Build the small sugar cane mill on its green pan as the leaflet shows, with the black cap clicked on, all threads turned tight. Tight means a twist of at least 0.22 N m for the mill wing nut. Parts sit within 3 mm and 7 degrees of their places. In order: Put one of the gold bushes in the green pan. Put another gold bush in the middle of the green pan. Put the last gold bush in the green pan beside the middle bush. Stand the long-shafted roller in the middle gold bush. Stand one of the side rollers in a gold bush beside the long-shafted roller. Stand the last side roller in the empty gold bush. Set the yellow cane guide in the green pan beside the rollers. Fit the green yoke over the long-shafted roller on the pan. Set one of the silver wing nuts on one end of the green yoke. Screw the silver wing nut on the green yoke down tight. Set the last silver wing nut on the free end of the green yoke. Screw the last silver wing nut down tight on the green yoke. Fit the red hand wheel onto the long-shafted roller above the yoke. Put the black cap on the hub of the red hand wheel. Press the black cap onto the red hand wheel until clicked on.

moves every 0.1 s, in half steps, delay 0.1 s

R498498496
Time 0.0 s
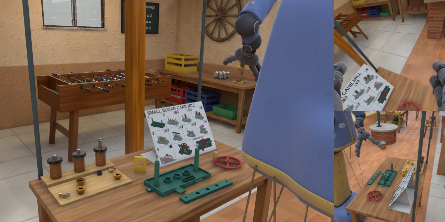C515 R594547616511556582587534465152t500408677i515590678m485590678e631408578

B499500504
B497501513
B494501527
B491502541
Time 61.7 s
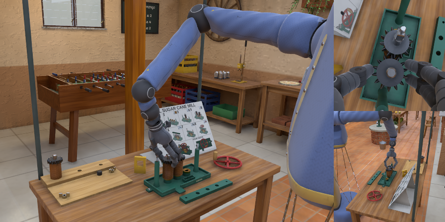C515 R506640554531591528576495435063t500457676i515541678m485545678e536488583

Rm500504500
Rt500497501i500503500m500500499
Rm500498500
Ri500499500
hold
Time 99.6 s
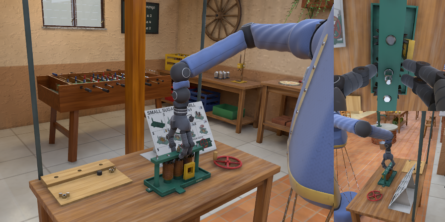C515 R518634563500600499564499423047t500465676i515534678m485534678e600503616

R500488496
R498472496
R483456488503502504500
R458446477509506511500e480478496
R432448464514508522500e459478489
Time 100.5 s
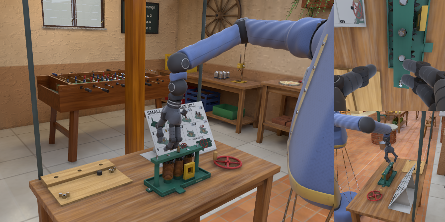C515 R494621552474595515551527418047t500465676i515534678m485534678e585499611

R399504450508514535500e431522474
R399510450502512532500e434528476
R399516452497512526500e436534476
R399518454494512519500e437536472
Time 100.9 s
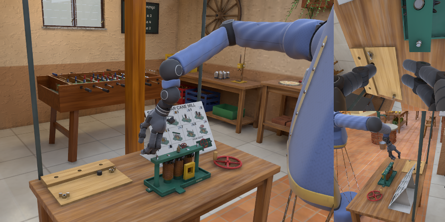C515 R475622544458588521538538415047t500465676i515534678m485534678e568503605

R399524454490512515500e437536470
R399528456489512509500
R399526456486512502500
R397526455483510494500i500501500
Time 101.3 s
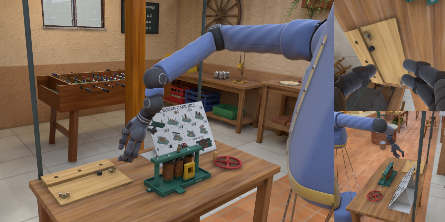C515 R453628535453586519527534410047t500465676i515534678m485534678e552509596

R398530458481512488500e420524442
R396530457480512480500
R396532457481512474500
R402532460483514472500
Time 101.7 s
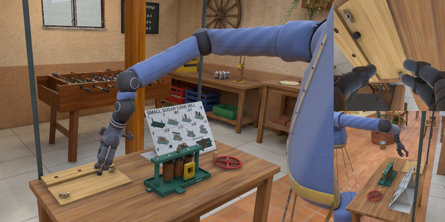C515 R431635526465593510522519404047t500465676i515535678m485534678e533514581

R411530465487514470500
R421528468489512471500
R433526474491510473500
R442524477495508477500
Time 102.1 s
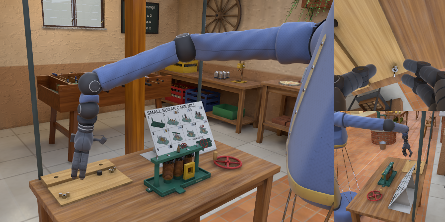C515 R411643519489599502515504401047t500465676i515535678m485534678e514520559

R448524480496508479500
R460522483500504486500
R471518488501502494500
R487508494
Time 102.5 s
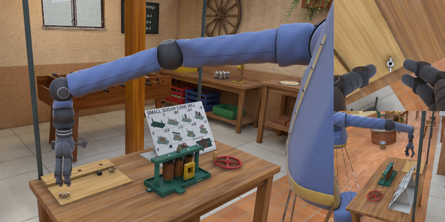C515 R403648516501600500512500401047t500465676i515535678m485534678e503525538

hold
hold
hold
R500516498t500503500i500497500m500497500
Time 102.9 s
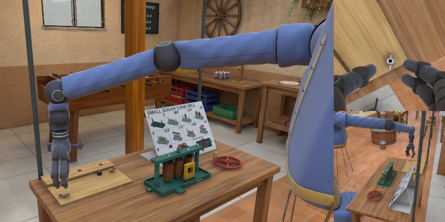C515 R402648516500600500512500401047t500465676i515535678m485534678e502525537

R500536498502498502500t500511500i500489500m500489500
R502556498502496500500
R502560498t500506501i500494501m500494501
R502552496t500507498i500495499m500495499
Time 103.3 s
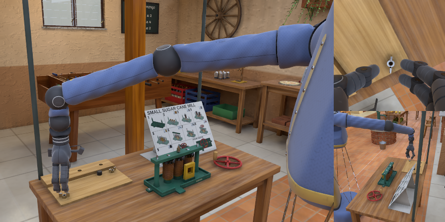C515 R402657516500600500513500401029t500474676i515526678m485525678e501532533

R502534500500500502500t500502500i500498500m500498500
R502514498t500507498i500494498m500494498
Rt500515494i500487496m500487496
Rt500501500i500499500m500499500
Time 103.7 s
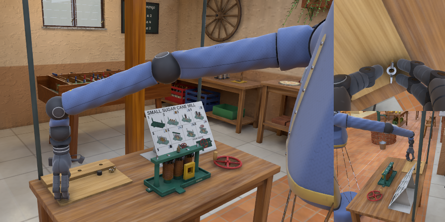C515 R402664516500600500513500401015t500482674i515519676m485519676e501535532

Rt500507498i500494499m500494499
Rt500490504i500506503m500506503
Rt500497503i500501502m500501502
Rt500494503i500500502m500499502
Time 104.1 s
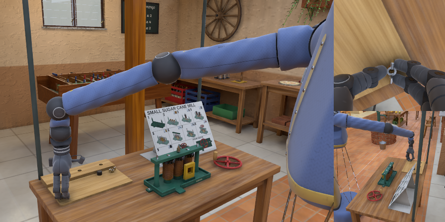C515 R402664516500600500513500401013t500482675i515517676m485517677e501535532

Ri500498501
Ri500496500m500496500
Ri500496500m500495500
Ri500496500m500495500
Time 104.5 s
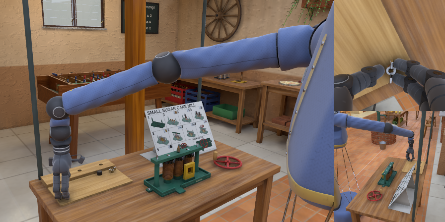C515 R402664516500600500513500401014t500480676i515516678m485516678e501535532

Ri500496500m500495500
Ri500496500m500495500
Ri500496500m500495500
Ri500495500m500495500
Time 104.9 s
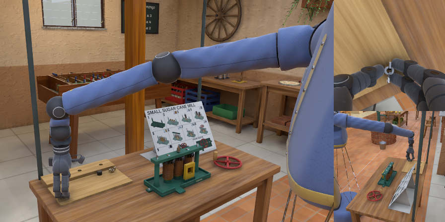C515 R402664516500600500513500401010t500479676i515512678m485511678e501535532

Rt500503499i500499499m500499499
Rt500506498i500498499m500498499
Rt500507497m500498498
Rt500506498i500497499
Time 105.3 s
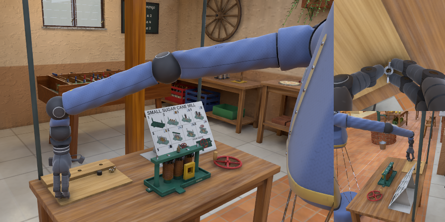C515 R402664516500600500513500401008t500480676i515511678m485510678e501535532

Rm500497499
Rm500496499
hold
hold
R508486501e498490500
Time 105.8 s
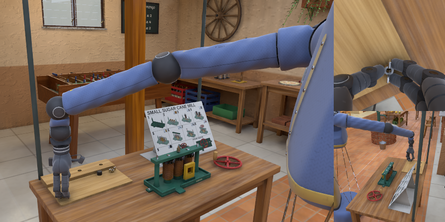C515 R402664516500600500513500401008t500480676i515511678m485510678e501535532

R516474502502498502500
R528466505503494508500
R539466509504492517500
R545466511503490523500
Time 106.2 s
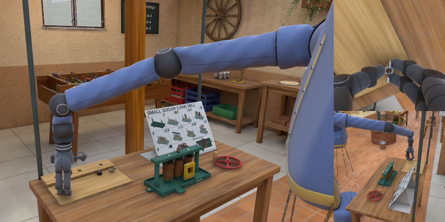C515 R406659518494600502516504401008t500480676i515511678m485509678e507529546

R551466512507488527500
R559464513509486529500
R567464514510484531500
R580460520514480534500
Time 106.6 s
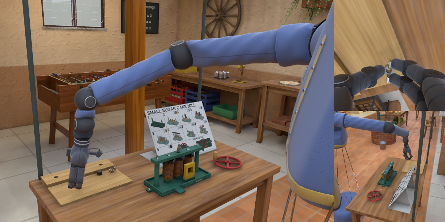C515 R418652521472596507524514404008t500480676i515511678m485509678e523523570

R596456526520476535500e598472604
R606452527523476529500e594468592
R608454527522476521500e587468577
R603454528521478511500e575462561
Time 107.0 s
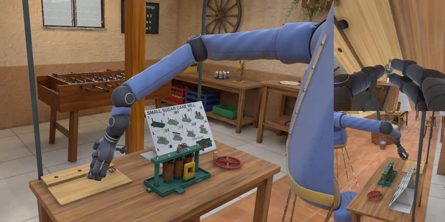C515 R435643526453587514533532412008t500480676i515511678m485509678e542516589

R603458528520478498500
R601456528516478486500
R601458530511476475500
R601458532506476466500e553444530
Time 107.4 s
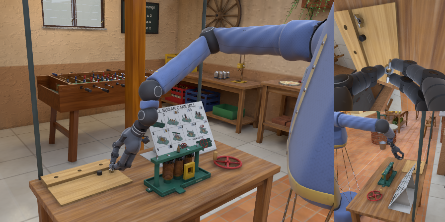C515 R457634532452586517548542423008t500480676i515511678m485509678e556506598

R601458534501476458500e542440523
R597460534496476451500e540440519
R591464531490478448500
R581474528488480452500i500496498
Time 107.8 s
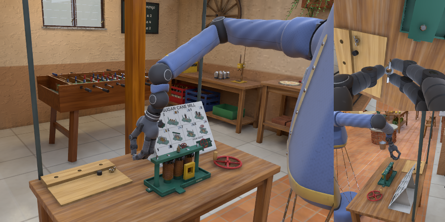C515 R478626539475596509571524434008t500480676i515511678m485509678e565495603

R568482524489484458500
R552492518491490471500
R535496510496494485500
R520498504499498494500
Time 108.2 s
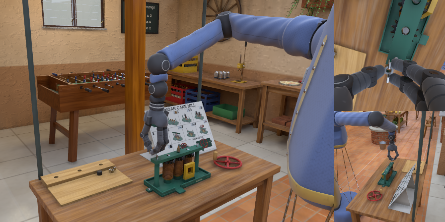C515 R492624543498600500580502441008t500480676i515511678m485509678e570493605

hold
R502498498
hold
hold
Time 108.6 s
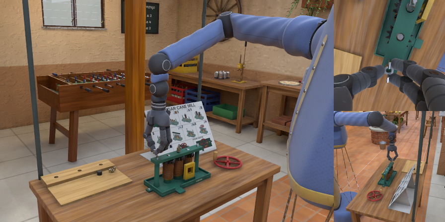C515 R493624544499600500581501441008t500480676i515511678m485509678e570493605

hold
R502498496
R505502495500500502500
R505504495500500504500
R507506495499500506500
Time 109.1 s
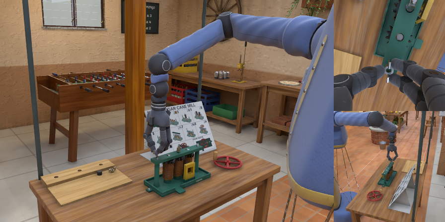C515 R494625544499600500581501441008t500480676i515511678m485509678e571493605

R507506495
R504508497500500504500
R502508496
R502508496
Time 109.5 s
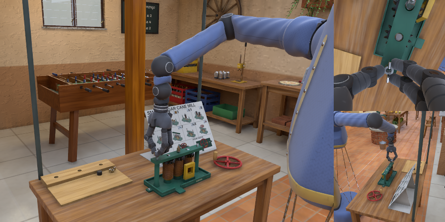C515 R494627543495600499581503441007t500480676i515511677m485509678e572495606

R500508496
R500508496
R500506496e498500500
hold
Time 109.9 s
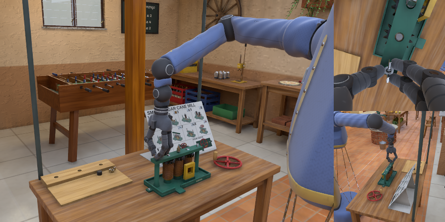C515 R494629543496600499581503441007t500480676i515511677m485509678e572496606

R502496498e502508500
hold
hold
hold
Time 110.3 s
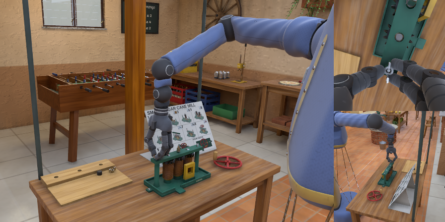C515 R494629543496600499581503441007t500480676i515511677m485509678e572496606

hold
hold
R500498498500526500500
R498498496500554500500
R498498496500576500500
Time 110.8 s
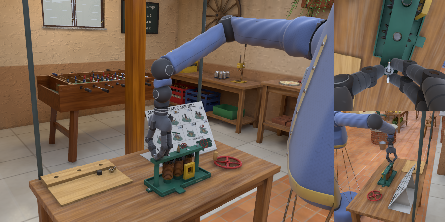C515 R494629543496600500569503427008t500480676i515511677m485510678e572497606

R498498496500590500500e492514497
R498498498500596500500i500497499m500495497
R498498498500598500500e492514497
R498498498500598502500
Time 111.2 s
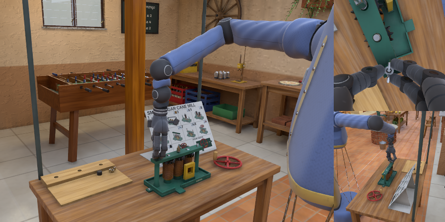C515 R494629543497600503509503400008t500480676i515511677m485510678e570500606

R498498498500598502500e494514497
R498498500500588500500
R498496500500574500500
R498496498500548500500
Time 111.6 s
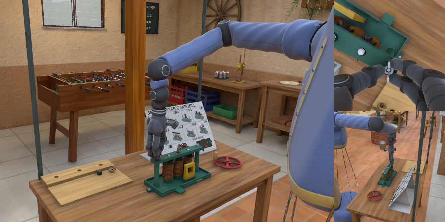C515 R494629543499600504449503414008t500480676i515511677m485510677e569502605

R498498498500522500500
hold
hold
R500496498500500500500
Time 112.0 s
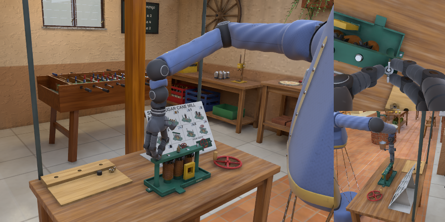C515 R494629543500600504440503420007t500480676i515510677m485510677e568503605

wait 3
R500498498t500504499i500498500m500496499
Rt500501500i500499500m500499500
Rt500499500i500501500m500501500
Rt500498500i500502500m500502500
Rt500497500i500504500m500504500
Rt500496500i500505500m500505500
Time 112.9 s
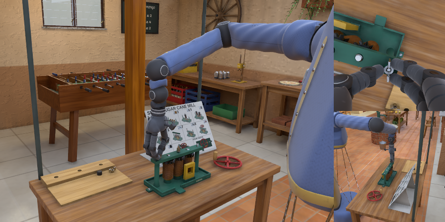C515 R493629544500600504440503420012t500478676i515512677m485512678e568503605

R502496496t500488500i500518500m500517500
Rt500491500i500516500
Rt500495500
hold
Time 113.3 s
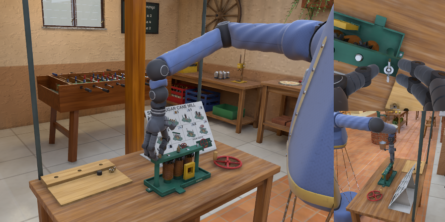C515 R494629543500600504440503420037t500468676i515528677m485527678e568503605

hold
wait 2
R503496492496500500500
R506496487492496499500
R513496475492486499500
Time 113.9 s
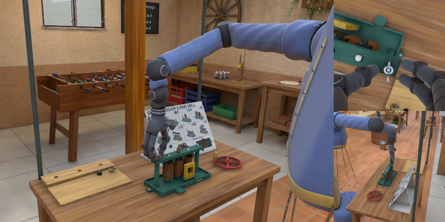C515 R494629543500600502440502420038t500469676i515530678m485529678e570503606

R515496461496474500500
R508498453500468500500
R496498449500468500500
R481498459500468500500
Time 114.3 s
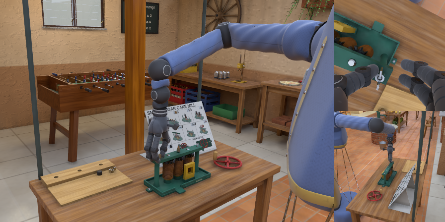C515 R495629535500600500456500410040t500467677i515530678m485529678e566504604

R469498474500466500500i500500501e468494484
R462496497500466500500t500503500e475488487
R466496518500466500500t500501500
R480498536500468502500
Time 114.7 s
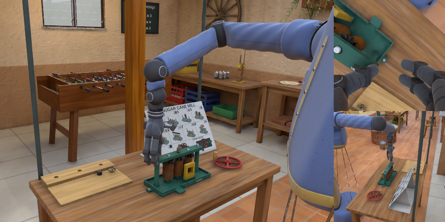C515 R490629532501600500478500402036t500471676i515530678m485529678e560502601

R501498544500468502500t500498501
R523496543500466502500t500496501
R540496533502466500500
R553498514502468500500t500496501
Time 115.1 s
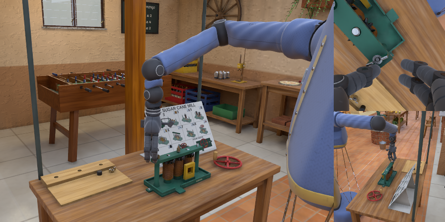C515 R491629540500600499502499400036t500471676i515530678m485529678e568501605

R555498494500468500500t500496501
R547498475500468500500t500498500e519494508
R533496462500468500500e495494495
R511496455500468498500
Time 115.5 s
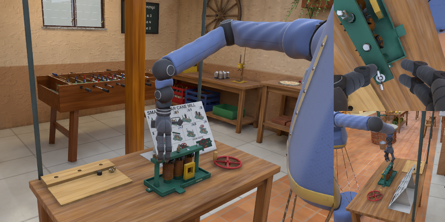C515 R501629537500600500528500404042t500465677i515530678m485529678e571500606

R491496457500468498500t500504499
R473498471500468500500t500505499
R457496485500466502500t500504499
R461498509500466500500
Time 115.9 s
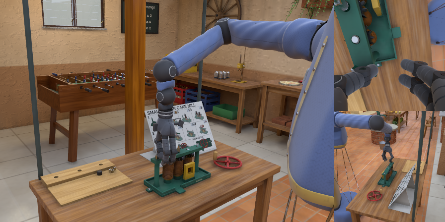C515 R499629532500600500547500412036t500471676i515530678m485529678e565499603

R468498530500466500500t500498501
R486498547500466500500
R506496551500468500500t500496501e540492521
R529496546500468502500t500496501e546492520
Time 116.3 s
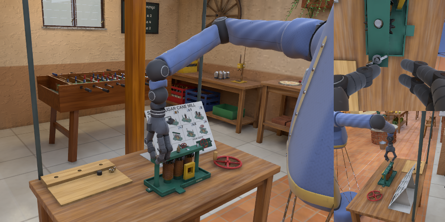C515 R494629539501600500567499426036t500471676i515530678m485529678e567498604

R542496533500468500500t500496501
R551498514502468500500
R549496494502468500500
R539498474500468500500
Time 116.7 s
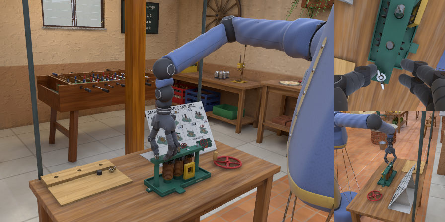C515 R503629544500600500584500446042t500465678i515530678m485529678e576497608

R523498462500468498500t500503499
R501498460500468498500t500504499
R479498459500466500500t500504499e462496483
R462498477500466500500e464492484
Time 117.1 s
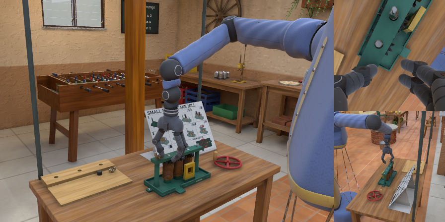C515 R506629538500600500593500464037t500470676i515530678m485529678e572496606

R454498499500466500500
R459498523500466500500
R471498541500468500500t500496501
R490496551500468500500t500496501
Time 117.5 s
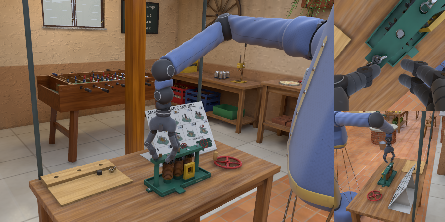C515 R497629541501600500600499490035t500472676i515530678m485529678e569495605

R508496553500468500500t500496501
R527496544500468500500t500497501
R539496527500468500500t500499500
R544496505502468500500t500501500e533494512
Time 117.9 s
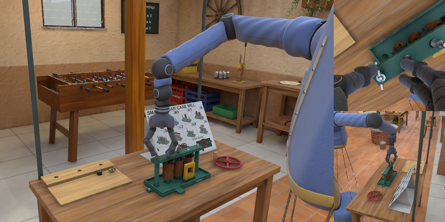C515 R501629550500600499599500514042t500465677i515530678m485529678e577494608

R540498487502468500500t500503499e521494509
R528498471502468500500t500505499e502498500
R509496457500466500500e481498492
R485496458500466500500t500502500
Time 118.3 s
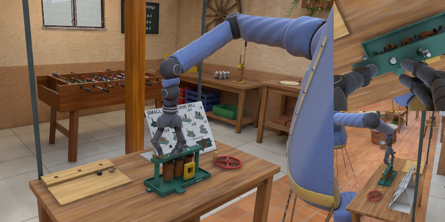C515 R507629547500600500594500534038t500469676i515530678m485529678e578493608

R466496466500466500500
R454498484500468498500
R449498506500468498500t500496501
R455498527500468500500
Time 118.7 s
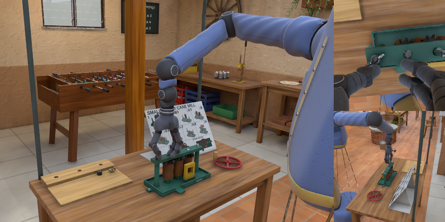C515 R500629543501600500583499555035t500472676i515530678m485529678e570492605

R467496540500470502500t500495501
R485496541500482502500
R498496530e517496508
R503498506
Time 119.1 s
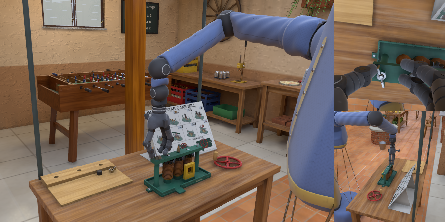C515 R494629550500600500572500569041t500466677i515530678m485529678e571491605

R500498484t500502499
R496500467t500503499
R495500461
R496500465
